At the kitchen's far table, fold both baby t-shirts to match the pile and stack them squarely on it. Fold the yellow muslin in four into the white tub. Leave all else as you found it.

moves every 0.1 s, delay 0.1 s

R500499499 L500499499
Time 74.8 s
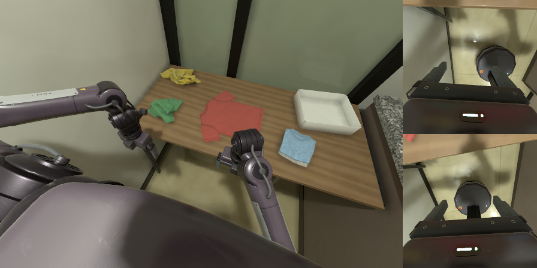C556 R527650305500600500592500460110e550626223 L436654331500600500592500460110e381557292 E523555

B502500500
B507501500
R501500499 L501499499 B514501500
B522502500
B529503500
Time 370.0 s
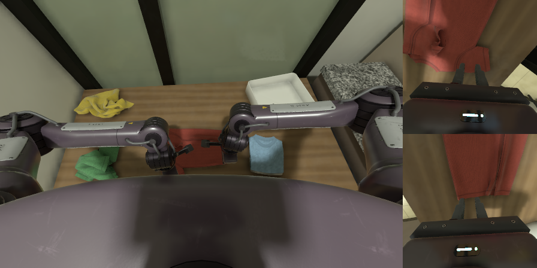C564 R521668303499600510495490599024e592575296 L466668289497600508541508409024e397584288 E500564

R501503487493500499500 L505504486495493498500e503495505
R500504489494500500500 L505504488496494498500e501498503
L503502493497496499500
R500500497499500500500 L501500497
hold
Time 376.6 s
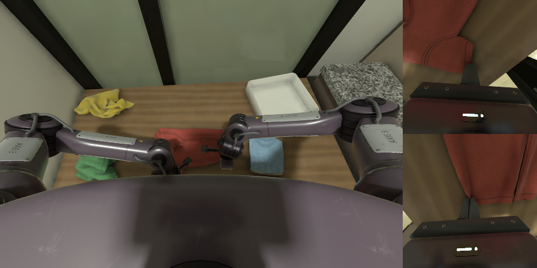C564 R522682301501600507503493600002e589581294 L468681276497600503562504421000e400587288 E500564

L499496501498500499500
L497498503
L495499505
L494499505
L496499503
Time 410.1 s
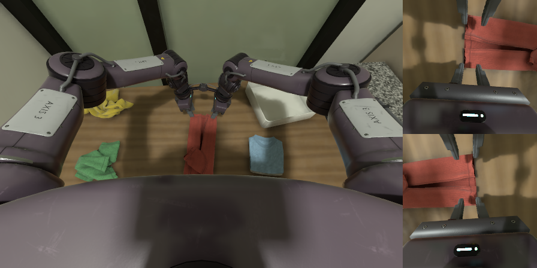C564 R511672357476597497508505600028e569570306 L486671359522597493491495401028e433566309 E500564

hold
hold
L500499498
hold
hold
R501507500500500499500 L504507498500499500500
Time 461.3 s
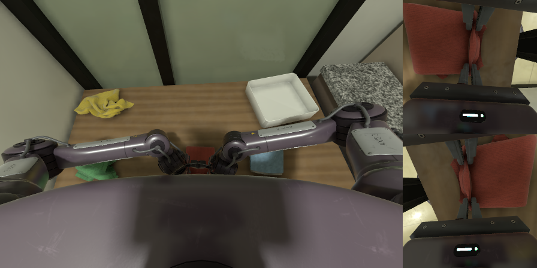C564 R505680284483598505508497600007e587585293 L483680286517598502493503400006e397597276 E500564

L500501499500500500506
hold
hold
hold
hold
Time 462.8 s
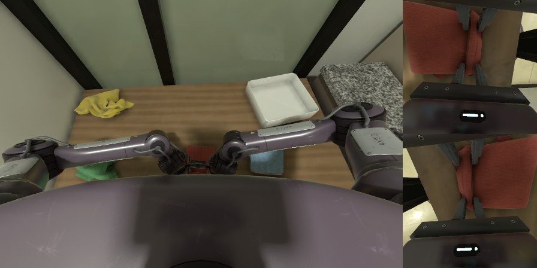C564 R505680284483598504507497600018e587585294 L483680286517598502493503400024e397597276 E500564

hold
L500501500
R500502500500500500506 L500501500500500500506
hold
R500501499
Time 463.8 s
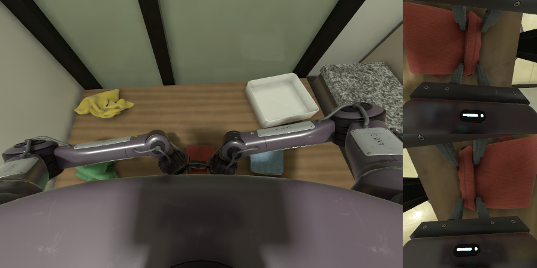C564 R505680284483598504507497600029e587585294 L483680286517598502493503400035e397597276 E500564

L500501500
hold
R500501500
hold
L500502500
R500502500
L500501499
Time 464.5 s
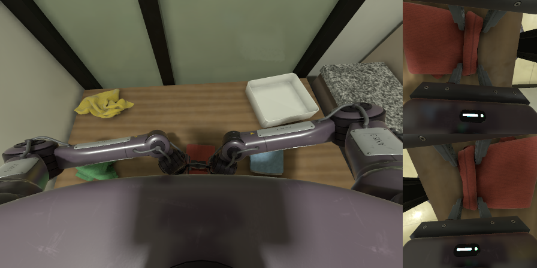C564 R505681284483598504507497600035e587585294 L483681286517598502493503400036e397597276 E500564

hold
hold
R500493500 L500493500
R501485501 L500485501499500500500
R501483502499500501500 L500483503498500500500
R500483504498500501500 L501483504498500500500
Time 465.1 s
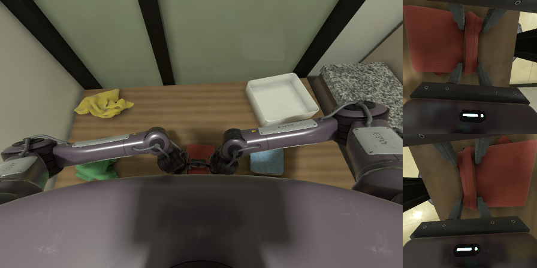C564 R505677284483598504507498600035e587584294 L483676286517598501493502400036e397597276 E500564

R501484511497500500500 L502484511498500500500
R502487518496500500500 L502487518496500500500e508490519
R502490525496500500500 L502490524496500501500e509483526
R502493528496500500500 L502493527496500501500e510480526
R502496526496500500500 L502497526496500500500e509484520
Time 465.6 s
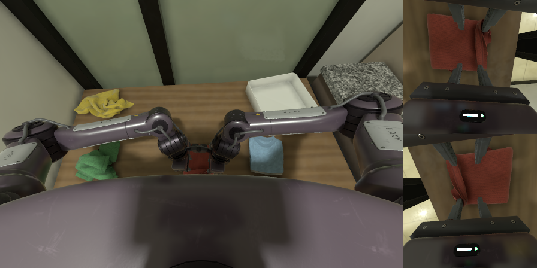C564 R506669296482598496507505600035e589578296 L484669297517598494493495400036e401589287 E500564

R502499523497500500500 L502499524496500500500e510488516
R501500521497500500500 L501500521497500500500e510488515
R501501520497500501500 L501501520498500500500e510491513
R501503518498500501500 L501502518498500500500
R501503515498500500500 L502502514498500500500
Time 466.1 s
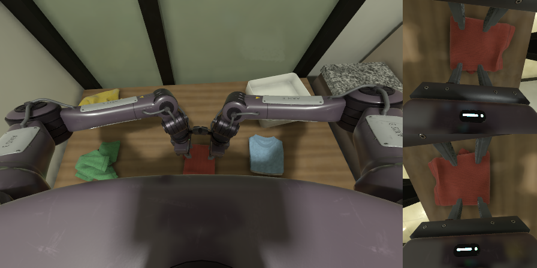C564 R507669307481598491507511599035e587576298 L484669308517598488493489401036e405584293 E500564

R501501508 L501501508
L500500502
L499500499500500500500
hold
R500500501500500500492 L500500500500500500492
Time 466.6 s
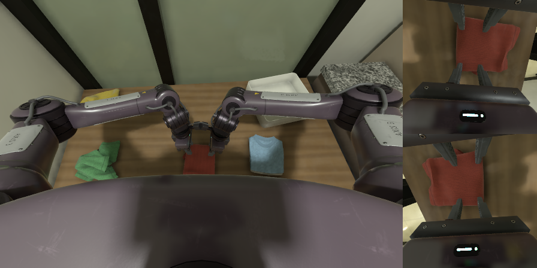C564 R507670310481598489507512599035e586576299 L485670311517598487493488401036e407584295 E500564

R501504507501500500500 L501504506
R502508513 L501508513501500500500
R502513513501500500500 L500513513
R502515510 L500515510501500501500
R501516504501500500500e493504501 L500516504
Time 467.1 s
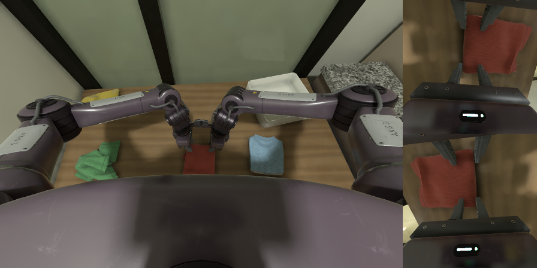C564 R508674315481598490507511599027e585577299 L485675316516598487493488401031e409585295 E500564

R500515500 L500514500501500500500
R500508499 L500509498
hold
R500500499
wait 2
R500501499
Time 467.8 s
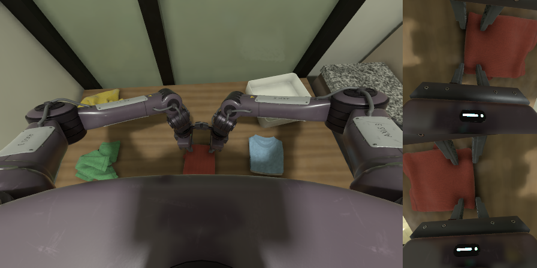C564 R508680316481598491507511599028e583579299 L485680317516598488493489401028e411587295 E500564

hold
R500502499 L499501499
R500503499
R500503498
L500501499
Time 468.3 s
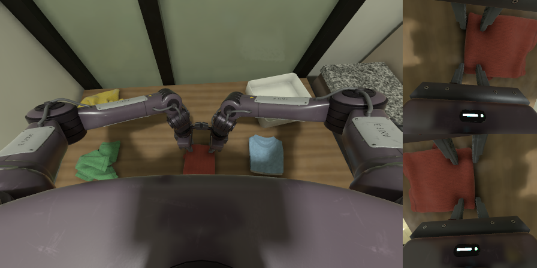C564 R508681316481598491507511599028e583579299 L485680317516598488493489401028e411587295 E500564

R500502499
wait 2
R500503499
hold
R500502498 L500502498
hold
L499501499
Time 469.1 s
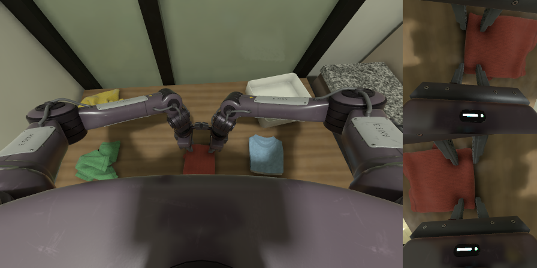C564 R507681316481598491507511599027e582579299 L485680318516598488493489401028e412587295 E500564

hold
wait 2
R500502499501500499496 L500501498500500500494
R500502498
R500502498500500500491 L499501498501500500490
R500502497 L499501497
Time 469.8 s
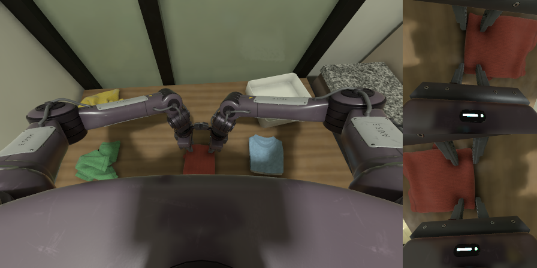C564 R507681316482598491507511599021e582579299 L485680317516598488493489401028e411587295 E500564

R500502498500500500491 L499501497500500500490
R500503498 L500502497500500500493
R501503498501500500495 L500502498500500500491
R501502497 L499501498
R500503497500501500496 L499501498500500500494
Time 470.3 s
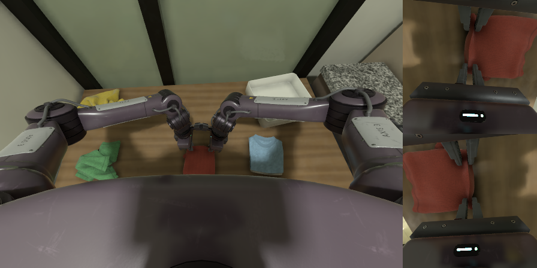C564 R507680316482598491507510599010e582579299 L485680317516598488493489401011e411587295 E500564

R500503496
L499502497
R500503496 L499502496
R500502496 L499501496
hold
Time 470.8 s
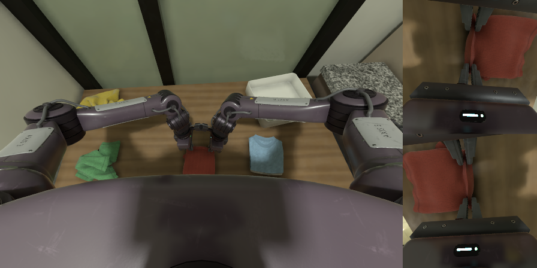C564 R507680315482598492508510599008e583580299 L485680316517598488493489401006e410587295 E500564

hold
hold
hold
L499502497
hold
hold
hold
L499502498
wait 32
R501497497 L499496497501500501500
R501491496501499499500 L499490497502500501500
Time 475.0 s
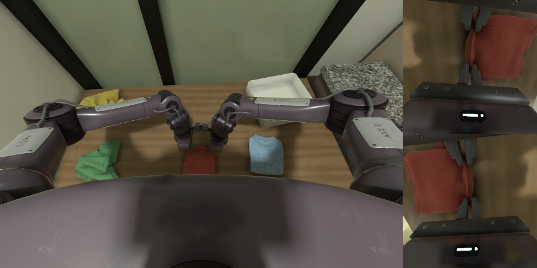C564 R507680314482598491508510599007e583579298 L485679315516598489493490401006e410587295 E500564

R500487496502499499500 L499487497502500500490
R500484497502500500500 L500484497502500500500
R500482498502500500500 L500482497502500500500
R500481497 L500481497502500500500
R499481497501500500500 L500481496502500500500
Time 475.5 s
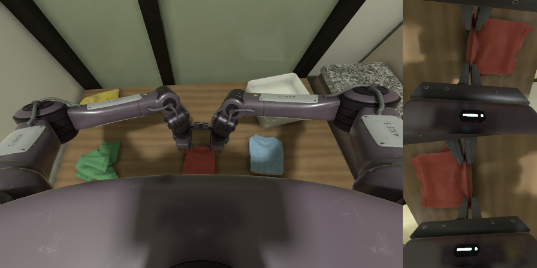C564 R507671313482598494507507600007e586576299 L485671314516598493493494400005e407584294 E500564

R500480496502500500500 L500480496
R500479496502500500500 L500478496502500500500e496487505
R500478495502500499500 L500477495502500500500e495480508
R500477495502500499500 L500478495502500500500e496477509
R499477495502500500500 L500477495e497478508
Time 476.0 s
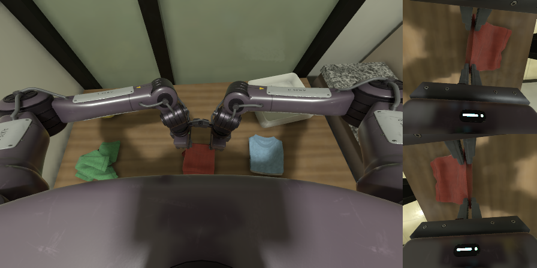C564 R507660311483599498507503600007e588572299 L485660313517599496493497400005e404578296 E500564

R499477495 L499477495501500500500e497480506
R500477494 L499477494e498479506
R500477494501500500500 L500477494e499476507
R500477495e500482505 L500477494501500500500e499476505
R500477495e499475506 L500477495e500475505
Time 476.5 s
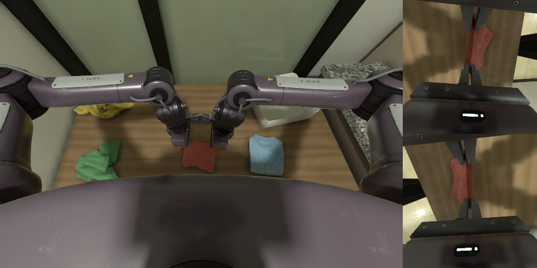C564 R507646309483598500507501600007e590564300 L485646310517599498493499400005e402563300 E500564

R499477495e498474506 L500478495e500475504
R499478495e498476504 L500478496e502475504
R500479496501500500500e499480503 L500479497e502476501
R500480497e499481502 L500480496e500482500
R500482497 L501481497e500482500
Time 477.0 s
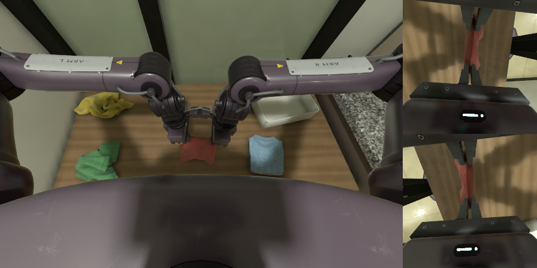C564 R507635307483598501507500600007e590551302 L484634308517599498493499400005e402550302 E500564

R500483497e499482501 L501482498e502479500
R500483498e499478500 L500483498e500483499
R500484498e499479500 L500485498e499487498
R500487498e499486499 L500487498e500489499
R500492499e499493500 L500492498e500493499
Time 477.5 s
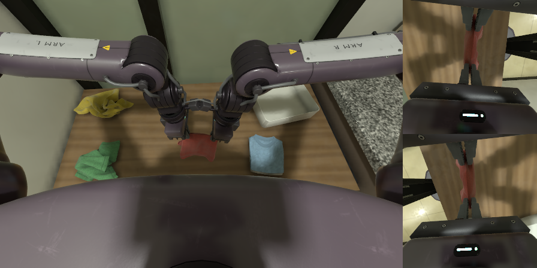C564 R507626306483598501507500600007e590543302 L485626308517599498493500400005e402542301 E500564

hold
hold
hold
hold
hold
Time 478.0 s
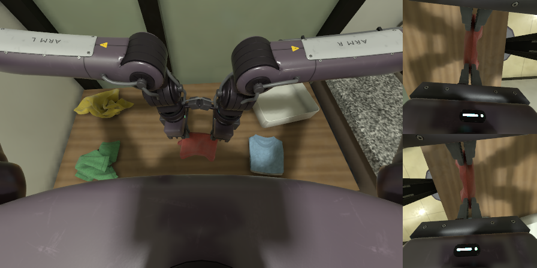C564 R507625306483598501507500600007e590541301 L485625307517599498493499400005e402541301 E500564

hold
hold
hold
hold
hold
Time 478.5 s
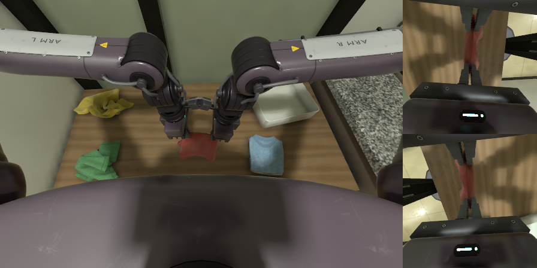C564 R507625306483598501507500600007e590541301 L485625307517599498493499400005e402541301 E500564

hold
hold
hold
hold
hold
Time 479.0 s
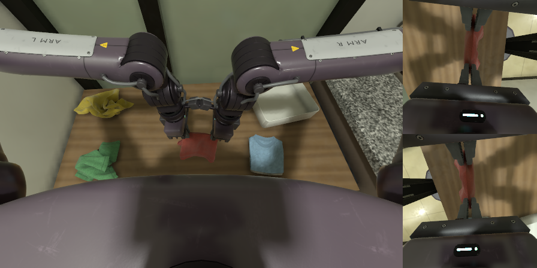C564 R507625306483598501507500600007e590541301 L485625307517599498493499400005e402541301 E500564

hold
hold
B499497499
B496488498
L501499499 B492477496
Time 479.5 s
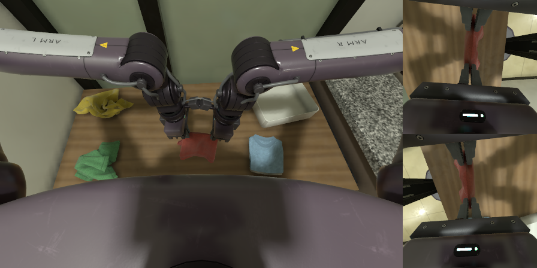C564 R507625306483599501507500600007e590541301 L485625307517599498493499400005e402541301 E500564

B489466494
L506498497501500501500 B486456491
B483449490
B482445489
B481443489
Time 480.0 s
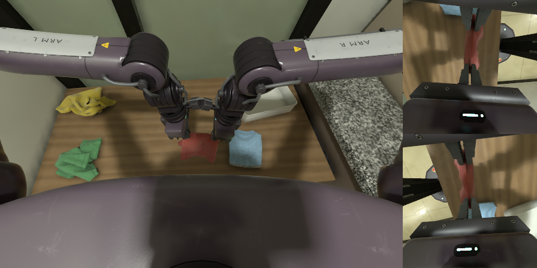C564 R507625306483598501507500600007e587541302 L485625307516599499493500400005e399540302 E500564

B481443490
B482445490
B483450490
B485457491
B489465493
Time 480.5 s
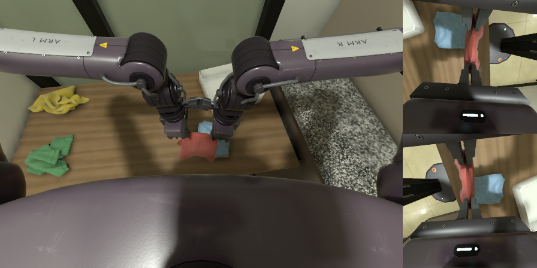C564 R506625306482598501507500600007e586541303 L484625307516599499493500400004e398540302 E500564

B492475496
B496487498
hold
R496499499500500499500
hold
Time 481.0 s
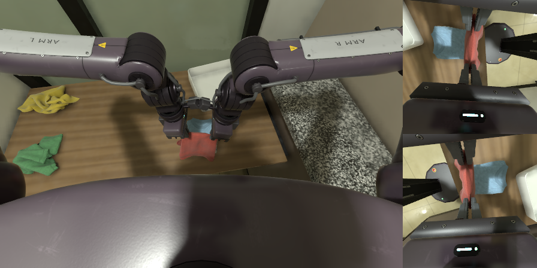C564 R506625306483599501507500600007e589541302 L484625308517599499493500400004e401541301 E500564

hold
R504499498
L503499498
R501500499
hold
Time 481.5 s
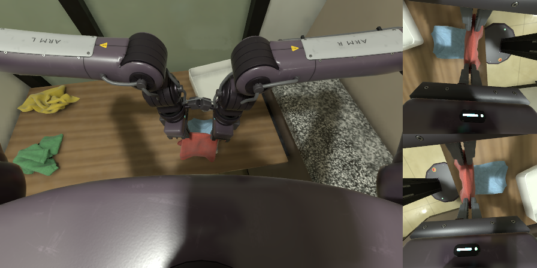C564 R507625306483599501507500600007e589541302 L485625307516599499493500400004e402540301 E500564

hold
hold
hold
hold
hold
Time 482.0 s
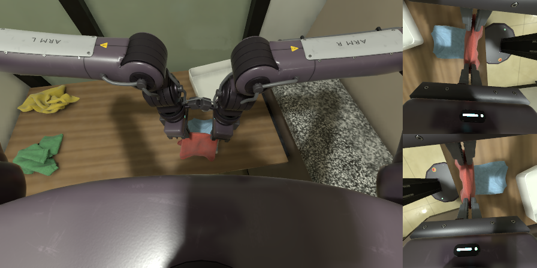C564 R507625306483599501507500600007e590541302 L485625307517599499493500400004e402541301 E500564

hold
hold
hold
hold
hold
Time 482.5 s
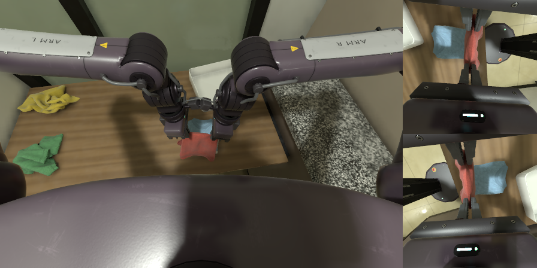C564 R507625306483599501507500600007e590541302 L485625307517599499493500400004e402541301 E500564

hold
hold
hold
hold
hold
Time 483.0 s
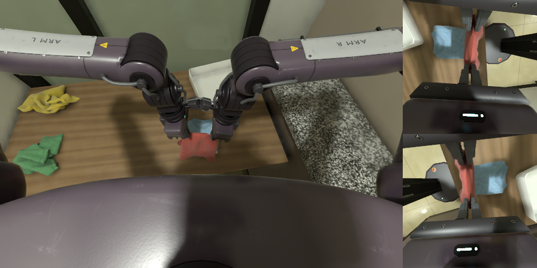C564 R507625306483599501507500600007e590541302 L485625307517599499493500400004e402541301 E500564

R501499504 L501499504
R502498510 L502499510
R503498514 L503499514
R503499515 L503499515500499500500
R503499516500499500500 L503498515
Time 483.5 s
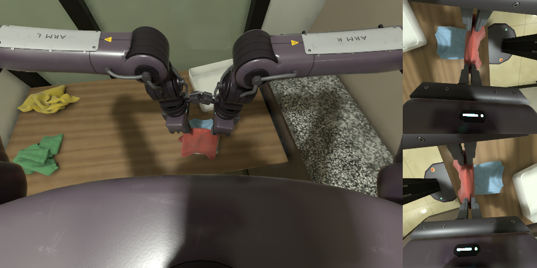C564 R508625312483599501507500600007e590541301 L486625313516599499494500400004e404540302 E500564

R503498516 L503498516
R503498517 L503499518
R503499518 L502499519
R503499520 L502499520501499499500
R502499521501499500500 L502499520
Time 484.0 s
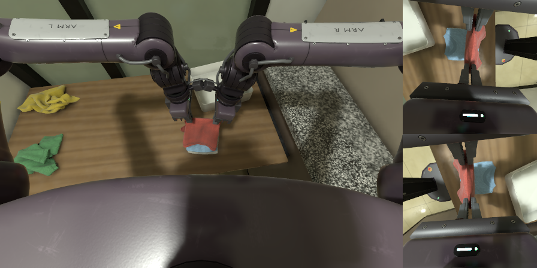C564 R509625323483599501506500600007e590541301 L487625324517599499494500400004e407540303 E500564

R502499521 L502499521
R502499521e494497503 L502500522500499500500e511497505
R502499522e491497504 L502500522
R501499523e492497504 L501499523
R501500523 L501500523
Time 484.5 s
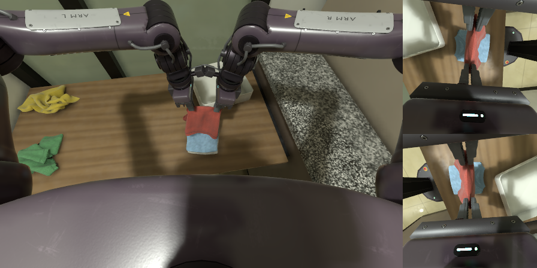C564 R510625334483599501505500600007e587539302 L488625335517598499495500400004e410540305 E500564

R500500523 L501500523
R501501523 L501501522
R501501522 L501501522
R501502520 L501501521
R501502520 L500502520
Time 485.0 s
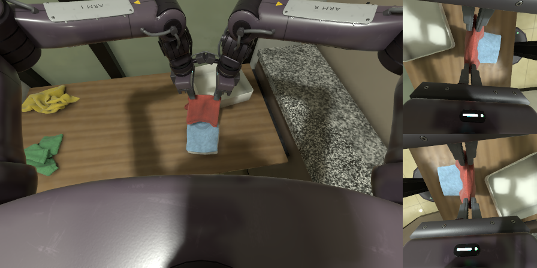C564 R511626348483599501505500600007e581540305 L489626350517598499495500400004e418540308 E500564

R501504520 L500504520
R501506520 L501507520
R501509517 L501509517
R501510513 L500511512
R500511506501500500500 L500511505501500500500
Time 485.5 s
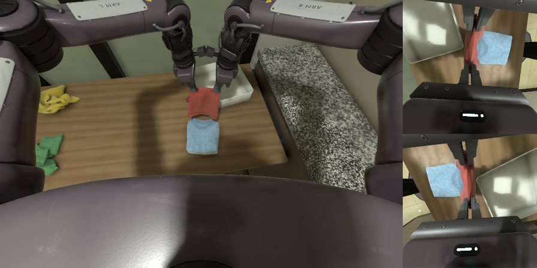C564 R511629358483599501505500600007e576541307 L489630359517598499495500400004e424542309 E500564

R499512500502500500500 L500511500502500500500
R499513497503500500500 L500513497503500500500
R500512496503501500500 L499513496503500500500e501505500
R501507497 L499507498
hold
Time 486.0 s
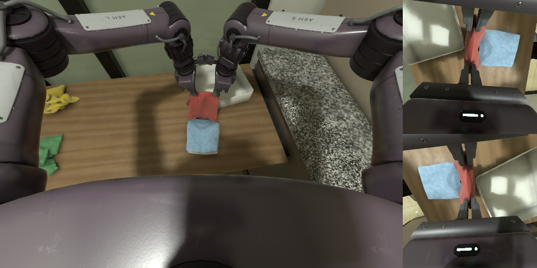C564 R511636359483598504505496600007e576545308 L489637360517598502495503400004e425545310 E500564

L500499499
hold
hold
hold
L499499498
R500498498 L499498497
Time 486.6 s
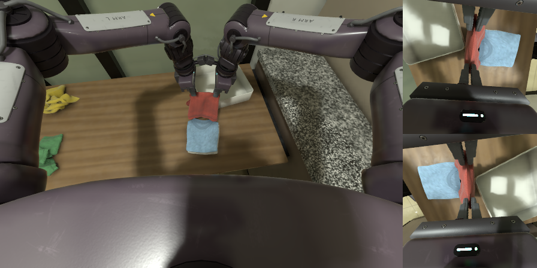C564 R512636359483598504505496600007e576545307 L489637360517598503495503400004e425545310 E500564

hold
hold
hold
hold
hold
